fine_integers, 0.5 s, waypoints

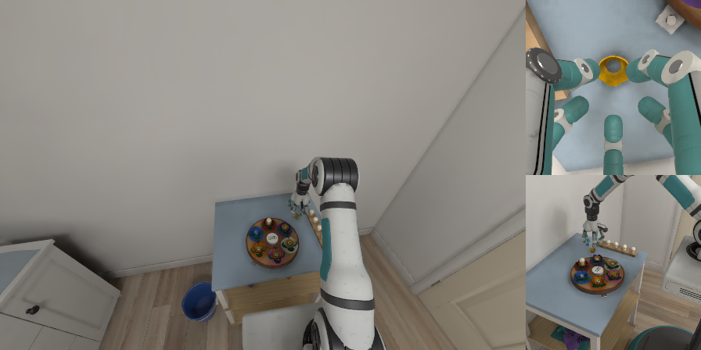R 659 -112 68, 0 0 -100, 91 42 0, 47, tips 0 -31 147, 29 -9 147, 19 25 146, -18 25 147, -30 -10 147. Base. Camera 29 175 873, 77 -10 -63, -13 -99 0
65946,-11229,6779,16875,26499,-8,4654,0,-3129,14666,2904,-933,14655,1857,2542,14622,-1822,2514,14673,-2962,-994,14679,0,0,0

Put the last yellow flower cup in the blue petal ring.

65910,-11060,2170,17629,25961,5,4516,0,-3029,14666,2942,-953,14660,1757,2441,14622,-1869,2483,14668,-2925,-992,14667,-1,6,-1
